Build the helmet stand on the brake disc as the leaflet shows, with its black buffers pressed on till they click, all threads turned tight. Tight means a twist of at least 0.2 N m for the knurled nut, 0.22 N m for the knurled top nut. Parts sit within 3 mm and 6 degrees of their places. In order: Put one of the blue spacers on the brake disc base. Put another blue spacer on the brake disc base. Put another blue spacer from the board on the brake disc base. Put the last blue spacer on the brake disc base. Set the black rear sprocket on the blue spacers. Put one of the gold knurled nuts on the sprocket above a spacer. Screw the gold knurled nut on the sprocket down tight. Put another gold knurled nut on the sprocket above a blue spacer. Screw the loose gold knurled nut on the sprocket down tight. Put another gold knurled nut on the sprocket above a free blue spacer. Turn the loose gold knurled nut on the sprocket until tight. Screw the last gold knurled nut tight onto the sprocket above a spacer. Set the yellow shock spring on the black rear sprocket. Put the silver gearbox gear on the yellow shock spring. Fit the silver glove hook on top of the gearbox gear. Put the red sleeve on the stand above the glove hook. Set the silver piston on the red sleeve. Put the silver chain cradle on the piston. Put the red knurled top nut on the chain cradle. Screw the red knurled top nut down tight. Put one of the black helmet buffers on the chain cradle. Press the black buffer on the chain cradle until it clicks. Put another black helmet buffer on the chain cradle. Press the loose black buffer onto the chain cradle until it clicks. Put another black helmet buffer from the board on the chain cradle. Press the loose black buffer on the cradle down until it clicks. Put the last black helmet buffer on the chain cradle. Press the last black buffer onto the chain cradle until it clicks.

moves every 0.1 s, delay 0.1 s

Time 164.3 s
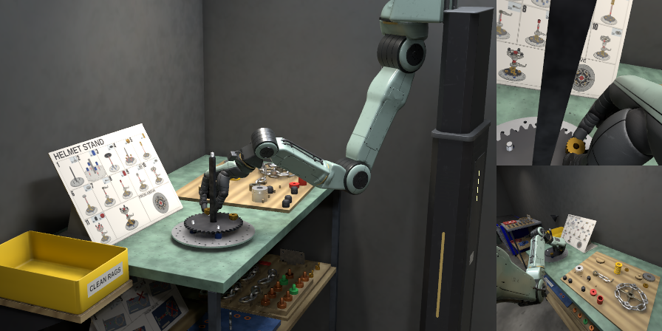C515 R471671751472594479433496575008t520537648i521575649m508554575r487552567e579656782

R500499501501501500500t500502500i500498500
R499500502500487499500t500499500i500501500
R499500503500471499500
R498500503499464500500t500500499
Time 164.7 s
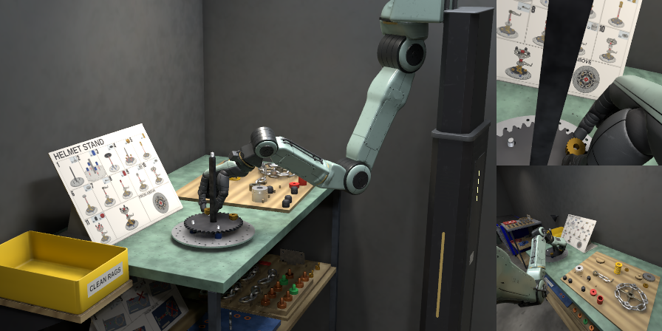C515 R471671751475594477425496566012t521535649i521577649m508554575r487552567e579656783

R498500502499464501500
R497500501499465501500
R497500500499465500500
R497499501499464500500t499501500
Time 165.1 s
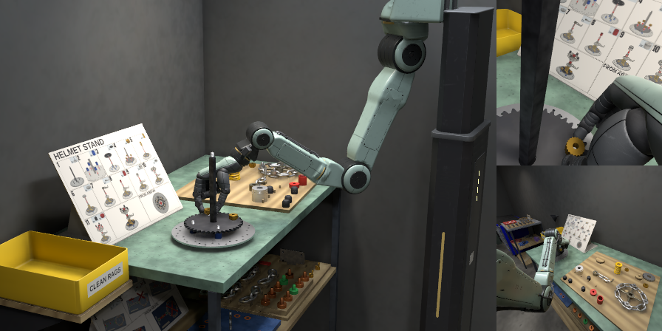C515 R471671751491594467402497519012t521535648i521577649m508554575r487552567e580659791

R497499501499464501500t499502500
R497499500499463501500
R497500499500463500500t499502500
R497500499499462500500
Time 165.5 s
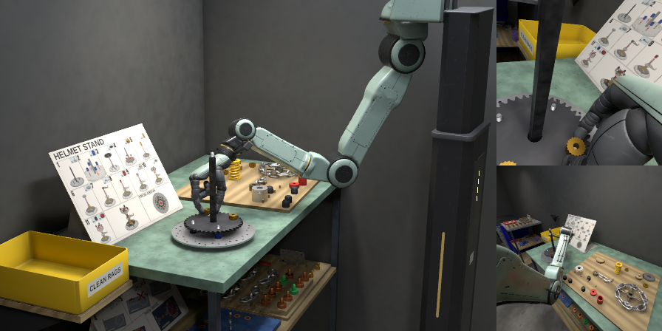C515 R470671751509594467406497465012t521535648i521578649m508554575r487552567e572655796

R497500499499462500500t498502500
R497499499499464500500
R498499498499466500500
R498500498499468500500t497502499
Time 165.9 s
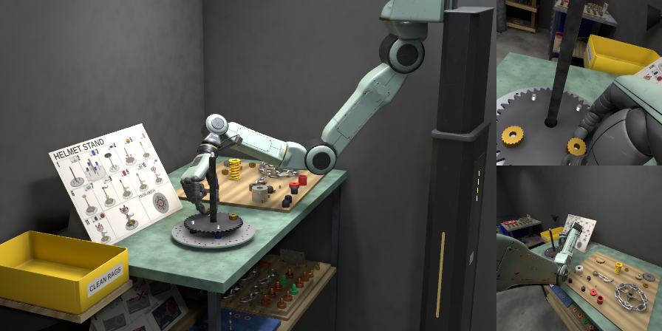C515 R470671751525594477438497421012t521535649i521578649m508554575r487552567e555645798

R498500498500471500500
R498500498500474500500
R499500498499476500500
R499500498499478500500
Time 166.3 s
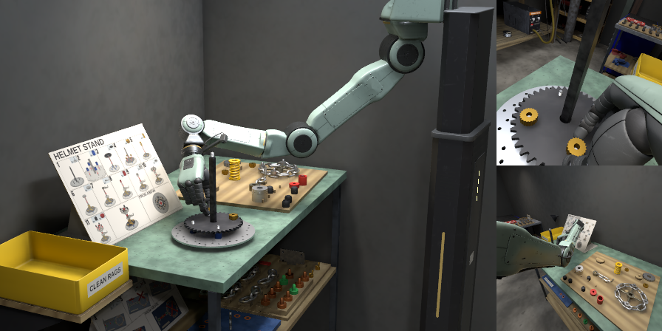C515 R470671750533594489476497403011t520535648i521577649m508554575r487552567e540631797

R499500498500482501500t500507499i501495499m500498513r500497511
R499500499500489501500t501516496i502486496m500498510r500497508
R500500499500499500500t501524492i503479493m500500504r500499503
R500500500500511500500m500500496r500500497
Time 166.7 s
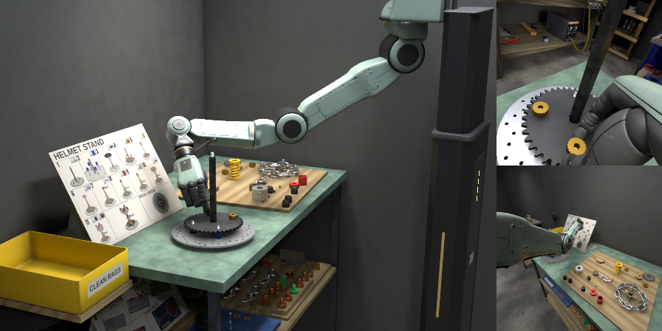C515 R470671750534594496498496400008t521537648i521576649m508552585r487549575e532619794

R500499501500519500500t501524492i503479493
R500499501499521500500t502523492m500500496r500501497
R500500501499524501500m500500496r500501497
R500500502500527501500r500501497
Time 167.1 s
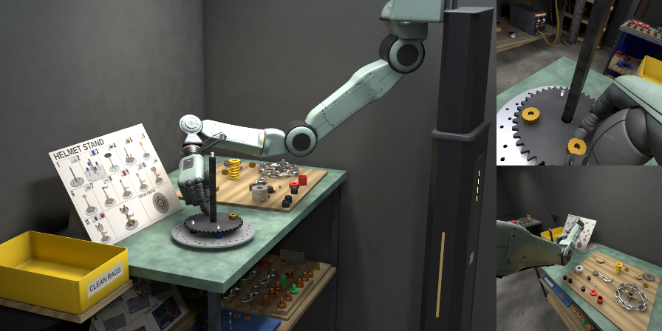C515 R470671751532594487471496404007t518537648i521576649m508552579r487549571e539630796

R500500502500529500500m500501498r500501497
R501500502499532500500
R501500502500535500500
R502500502500536500500
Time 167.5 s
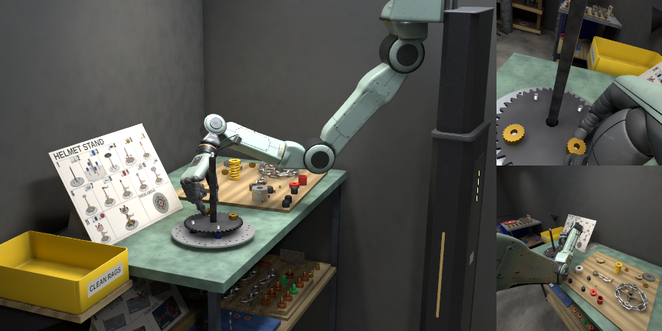C515 R470671751522594474431496428008t519538648i521576649m508553577r487551568e554644799

R502500502500537500500
R502500501500537500500
R502500501500536500500
R502500501500535501500t503522493i503480493m500501499r500501500
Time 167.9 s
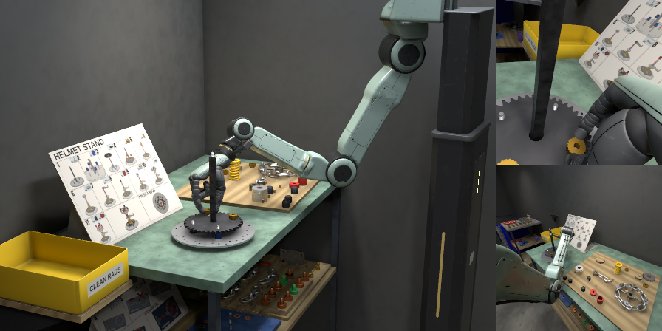C515 R471671751506594466403497475008t519538648i521576649m508553577r487551568e571655797

R502500501500535501500
R502500500501535500500
R502500500501535499500t503521493i503481494
R502500500500535500500
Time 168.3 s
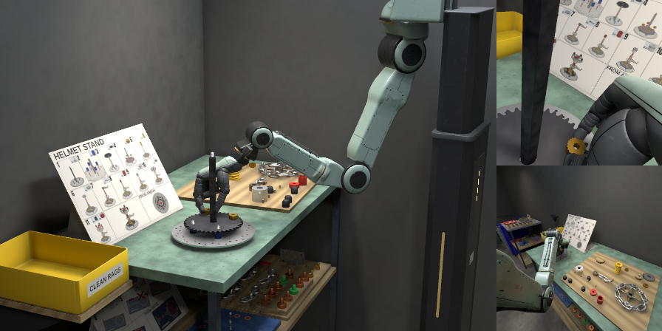C515 R471671751487594468404496528008t519538648i521576649m508554576r487552568e580659792

R502500500500535500500
R502500500501536500500t503518495i502485495
R502500500501527500500t501507498i501493498
R501500500501513500500t499500500i500501500
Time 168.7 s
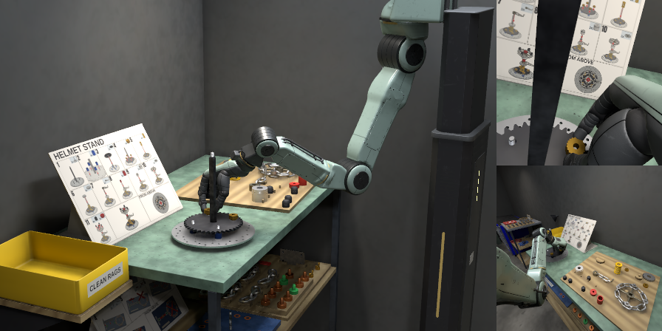C515 R471671751472594478431496572009t519537648i521576649m508554576r487552568e580657784

R500500502501492499500t500499500
R498500503500473499500
R498500503500465500500t499500500i500500499
R498500503500464500500
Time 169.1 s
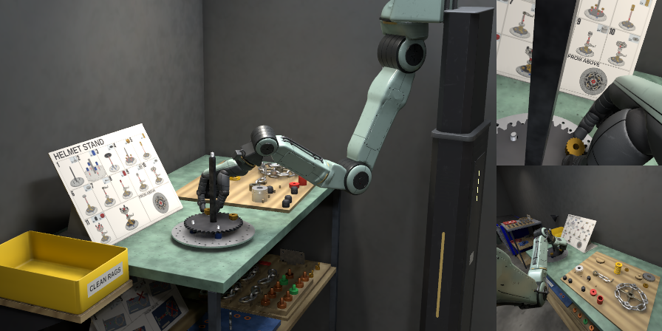C515 R471671751478594474418497557012t520535649i521577649m508554576r487552568e580657785

R497500502499464500500
R497500501499464501500t499501499
R497500501499465501500i500500501
R497500501499464500500t498501499
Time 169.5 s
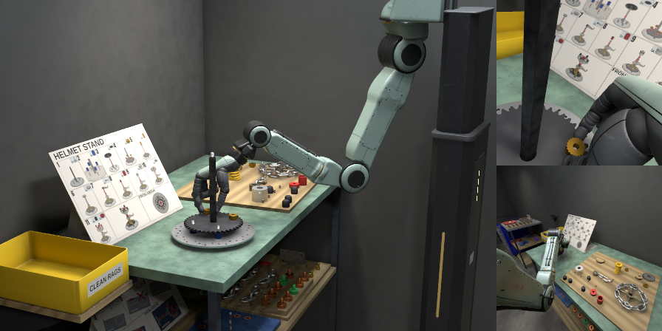C515 R471671751494594467400497508012t520535648i521578649m508554576r487552568e579658793

R497500500499463500500t500503500i500501501m499498513r500497512
R497500499499463501500t500508499i500496499m500498510r500497509
R497500499499462501500m500499503r500499503
R496500499499462500500t499505499i500498499
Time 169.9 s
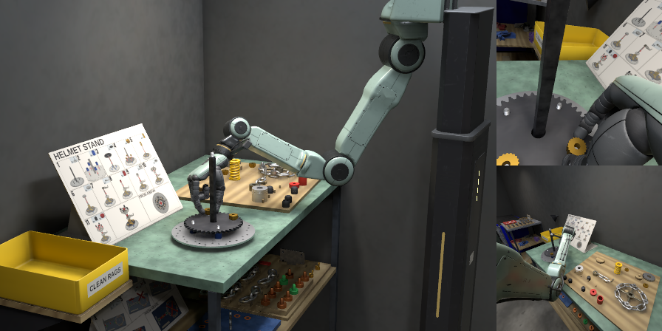C515 R471671751513594469411497455009t521537648i521578649m508552585r487549576e569654797

R496500499499463500500i500499500
R496499499499465501500t498502500i500501500m500501498r500501498
R497499499499468501500t497502500m500501500r500500499
R497499498499470500500t497501500i500501500m500500502r500500501
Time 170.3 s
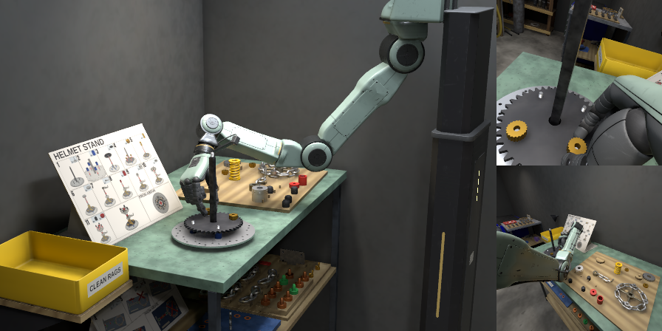C515 R470671751527594479447497416010t522537649i521578649m508553581r487550572e552642798

R498500498499473500500m500499503r500499503
R498500498499476501500i500501501m500499503
R498500498500478501500t497496500m500500503r500499506
R498500498500481500500t497500500i500499500m499500506
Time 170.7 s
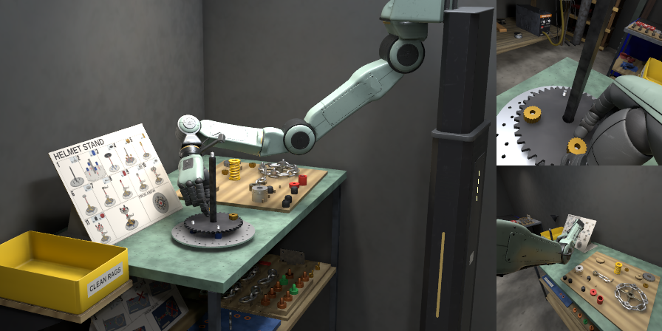C515 R470671751533594491483497402011t522536649i521580650m508552584r487549575e538628796

R499500498499487500500t498500500i500495500
R500500499499496501500t499506499i500495499m500500503
R500499501500509501500t500509498i500493498m500501498r500500498
R500499502500518500500t500512498i501492498m500500496r500500496
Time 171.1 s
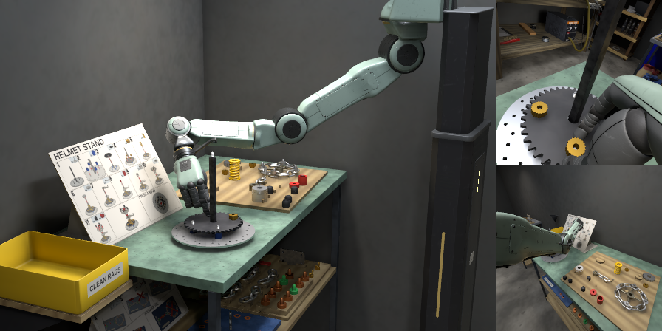C515 R470671750534594495495496400011t520534649i521577650m508552589r487548580e532619794

R501499501499520500500t501512497i501492498
R501500501500523500500t503512497i501491498m500500496r500500496
R501501502500526500500t504513496i502490497m500500496r500500497
R502501502499528500500m500500496r500500497
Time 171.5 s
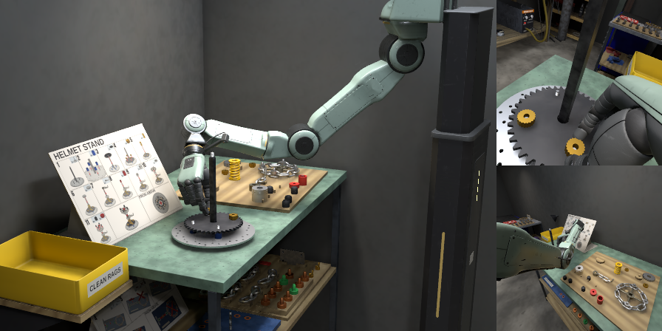C515 R470671751530594485463497407008t517537649i521576650m508552584r487548575e542633797

R502501502499531500500t503513497i502488497m500500496r500501497
R502501502500534500500t503514497m500500496r500501497
R503501501500536500500t503514497i501486496r500501497
R503501501500537500500i501487496m500501497r500501497
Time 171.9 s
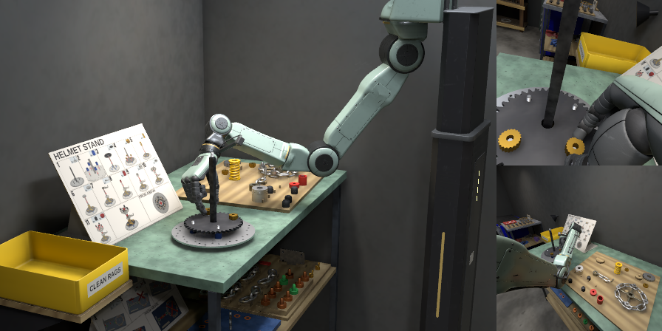C515 R470671751520594472424497435008t517538648i521576650m508553579r487549571e557647799

R502501501500537500500t503509498i501491498
R502501500500537501500t503507498i501494498m500501498r500501498
R503501500500536501500t502505499i500496499m500501500r500501500
R503501500500535500500t502504499i500497499m500500502r500500502
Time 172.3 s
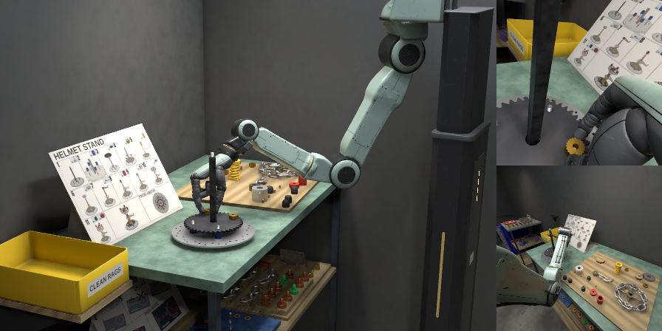C515 R471671751502594465401496486009t517537649i521577650m508554576r487551568e573656796

R502501499501535500500t502505499i500495499m500499504r500499503
R502501499501535500500t502506499i501493499m500499502r500500502
R502501499501534500500t502508498i501492498r500501500
R502501498501535500500t502507498i501494498m500501498r500501498
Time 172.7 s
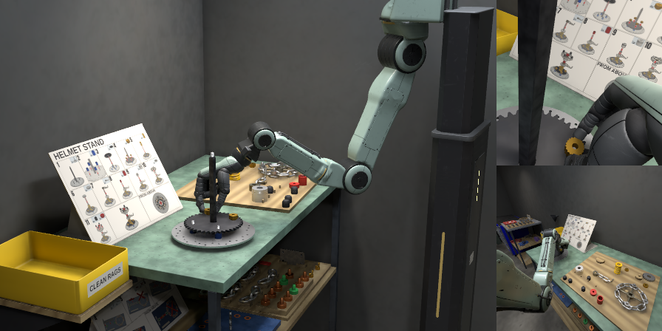C515 R471671751484594469407497537009t518537649i521577650m508553579r487550571e581659791

R502501498501537500500t502505499i501496499m500501499r500500499
R501501498501528500500i500497499m500500501r500499501
R500500499501513500500t502508498i501493498
Rt502510498i501490498m500499500r499500500
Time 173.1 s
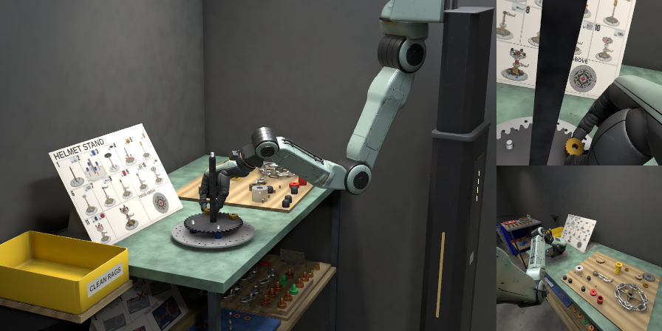C515 R471671751472594479433496574009t517537649i521577650m508553579r487550570e579656783

Rm500501498r500501498
Rt502511497i501490497m500500498r500501498
R500501500500501500500t501505499i500496499m500501500r500500499
R500501500500503500500t500501500i500501500m500499502r500499502
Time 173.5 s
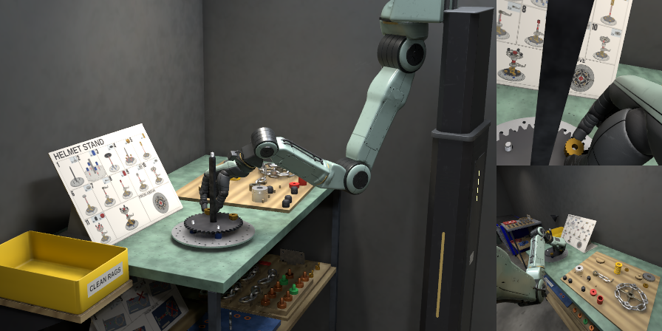C515 R471671751472594480433496575009t517536649i521575650m508553577r486551569e579656782

R499501500500493500500t500499500i500501500r500499502
R498501501500477500500i500501500
R498501503500467500500t500499500i500501500
R498501503500464500500t500498500i500502500
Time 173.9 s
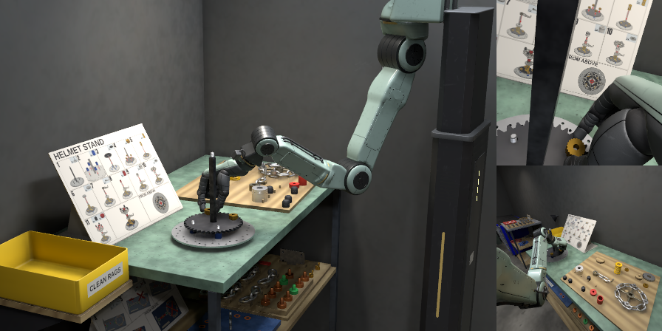C515 R471671751477594474420496559011t518535649i521578650m508553579r486550570e580657784

R498501502500464500500t499498500
R497501501500465500500
R497501501500465501500t498498500i500499500
R497501501499464501500
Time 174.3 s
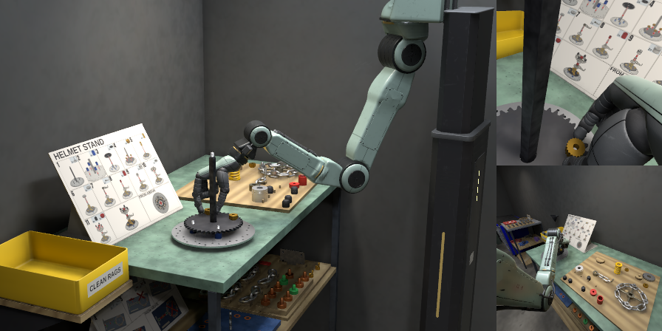C515 R471671751493594467401497510014t519533649i521579650m508553579r486550570e579658792

R497501501499464500500t497499499
R497501500499463500500
R497501500499462500500
R497501500500463500500t497499500
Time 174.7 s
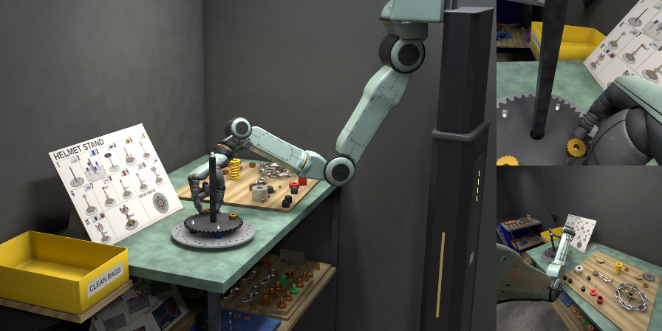C515 R470671751512594468410497457013t518533648i521578650m508553579r486550570e569654797

R497501499500463500500
R498500498499465500500
R498501498499468500500
R499501498499469500500
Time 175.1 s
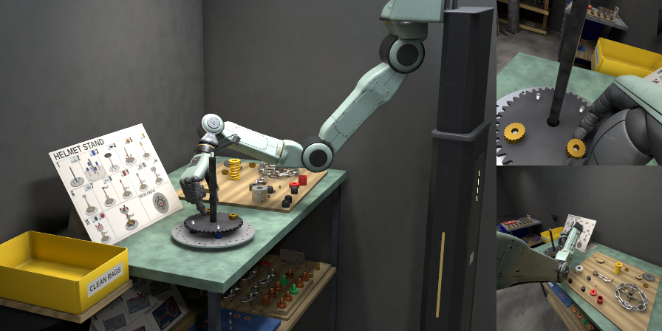C515 R470671750526594478444497417014t517533648i521578650m508553579r486550570e553643798

R499501499500472500500t498500501
R499500499500476500500
R499499498500478500500t501501500
R500499498500480500500t504503500i500497500m500500510r500498509
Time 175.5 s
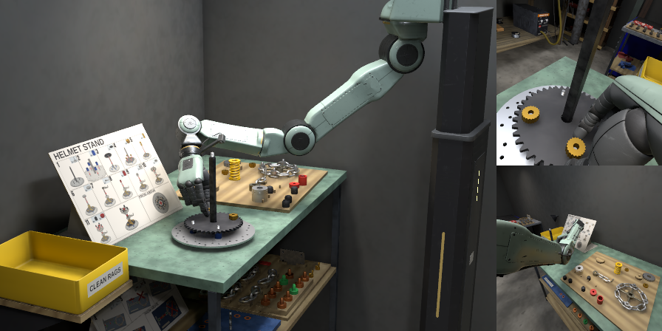C515 R470671750533594490481496402014t516532649i521578650m508553579r486550570e539629796

R500499499500486500500t504505499i500497499
Rt503512497i501489497m500500506r500499505
R500500501500507500500t503520494i503482494m500500497r500501497
R500499501500517501500t503524493i504478493r500500496
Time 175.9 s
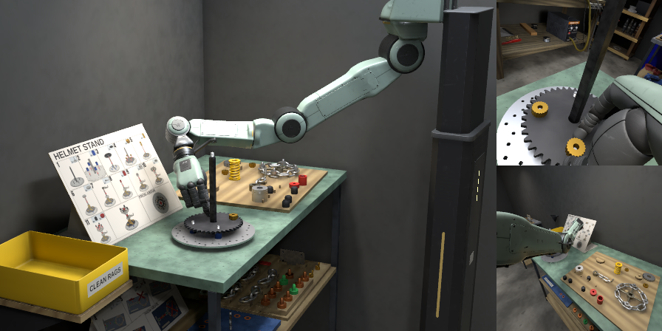C515 R470671750534594496497497400010t519535648i521576650m508552588r486548578e531618794

R501499501500521501500t503525492i503478492m500500496r500500497
R502500502499522500500t505523493i503480493m500500496r500500497
R502501502499525499500t506519494i502483494m500500496r500501497
R501501502499528500500t506515496i502486495m500500496r500501497
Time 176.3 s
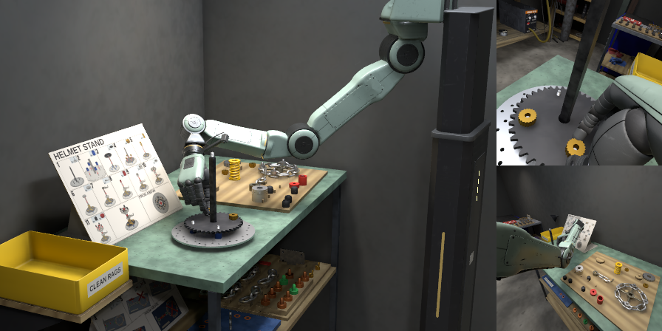C515 R470671751531594485465497406007t516537648i522575650m508552582r486549573e541632797

R502501502499531500500t506513497i501487496m500500496r500501497
R502501502499534500500i501488496r500501497
R502501502500536500500t505512497m500501497r500501497
R503501501500537500500r500501498
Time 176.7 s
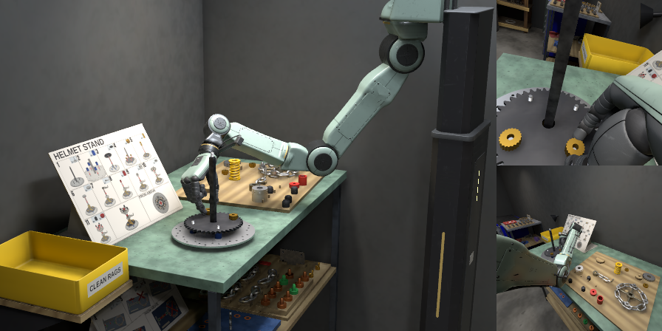C515 R470671751520594472426496433008t517537648i521575650m508552577r486550569e557646799

R503501501500537500500
R503501501500537500500t504514496i502487496m500501499r500501499
R503500500500536501500
R503500500500535501500
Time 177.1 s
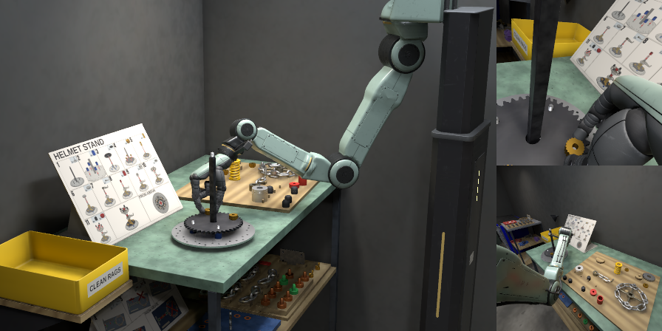C515 R470671751503594466402497483009t518537648i521576650m508554576r486551568e572656796

R503500499500535500500t504515496i502485496
R503500499501535500500
R503500499501535500500
R502500498501536500500t504514497i502487496
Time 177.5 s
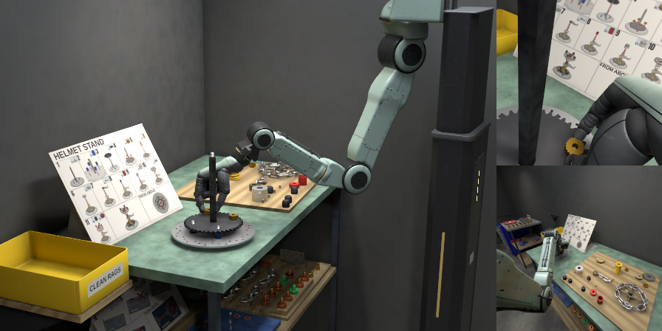C515 R471671751485594469406497535009t518537648i521576650m508554575r486552567e581659791

R502500498501537500500t503512497i502488496
R502500498501531500500t502507498i501494498
R501500499501518500500t500501500i500499500
R500500500501501500500t501500500i499500500
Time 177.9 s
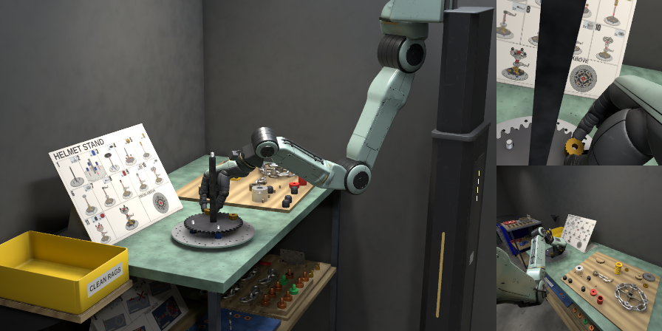C515 R471671751472594479433496574009t518536648i521576650m508554575r486552567e579656783

R498501501500480499500t501499500i500501500
R498501502500467499500
R498501503500464500500t499499500i500501500
R497500502500465501500t499499500i500501500
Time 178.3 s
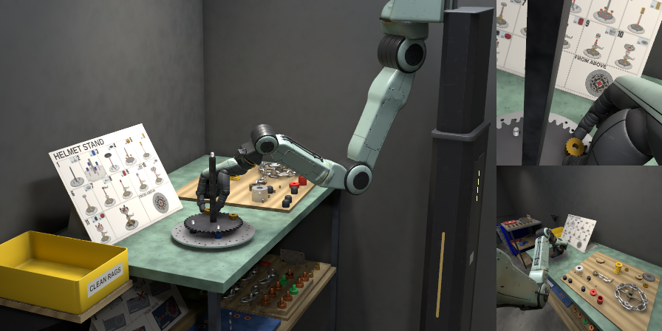C515 R471671751480594472414497550012t520535648i521578650m508554575r486552567e580658786

R497501501500465501500
R497501501500465500500t499499499
R497501501499464500500t498499499
R497500500499464500500
